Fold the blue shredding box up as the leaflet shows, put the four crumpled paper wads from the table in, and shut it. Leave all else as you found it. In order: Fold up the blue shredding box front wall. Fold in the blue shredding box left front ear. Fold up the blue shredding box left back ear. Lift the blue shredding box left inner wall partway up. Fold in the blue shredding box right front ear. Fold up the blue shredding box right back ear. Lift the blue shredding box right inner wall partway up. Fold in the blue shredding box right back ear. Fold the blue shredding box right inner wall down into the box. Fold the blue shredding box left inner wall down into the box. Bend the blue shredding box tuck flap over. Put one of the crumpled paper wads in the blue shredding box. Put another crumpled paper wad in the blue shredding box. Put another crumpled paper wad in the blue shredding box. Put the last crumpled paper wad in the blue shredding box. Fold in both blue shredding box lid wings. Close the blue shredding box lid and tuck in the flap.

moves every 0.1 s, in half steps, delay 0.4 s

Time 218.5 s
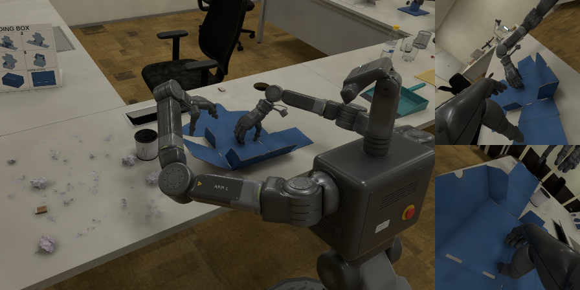C538 R546738563501600500410501457043t515517624i521574625m504576625r488577622l472579609e635690542 L498695528515598514428520434096t515511624i521396625m504396626r487397622l472402605e483683438

R551424483498526513500r500501500 L568508554493510511500t500486500i500512500m500512500r500511500l500505500e544476569
R566446478497532518500 L566522551493510511500t500498500i499500500m501500500r500505500l500500501
R572460475495532519500 L558538545492510510500t500489499i500505499m500503499r500505500l500502500
R572468472494532520500 L540560532494508506500t500499500i500503500m500503500l500503500
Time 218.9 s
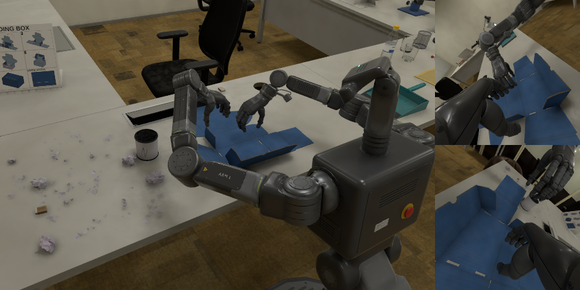C538 R547718563499600499408499462051t515514624i521580625m504580625r488580622l472583609e638682545 L511696539508599506421510439069t515496624i521412626m504412625r487412622l473416609e489680451

R568470470496532521500e614500484 L523572519498504504500t500496500i500505500r500503500
R570476469496528524500 L508582505i500503500m500504500
R572484468498524527500 L502582499t501486498i500507499
R571498471498518532500 L499586498t500499500i500501500m500502500
